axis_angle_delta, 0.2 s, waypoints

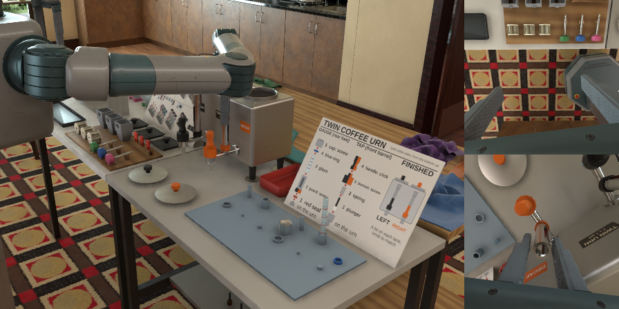R 687 -152 225, -1 0 -100, 77 64 0, 35. L 420 473 431, 0 0 -100, 0 -100 0, 128. Base. Camera -402 -1267 790, 65 64 -41, 71 -71 1

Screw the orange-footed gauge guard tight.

right position: 0.0 -0.1 0.0; rotation: 0.01 0.00 1.00 37.0
left position: 0.0 0.0 0.0; rotation: 0.75 -0.64 0.15 0.1
base: 0.0 0.1 0.0
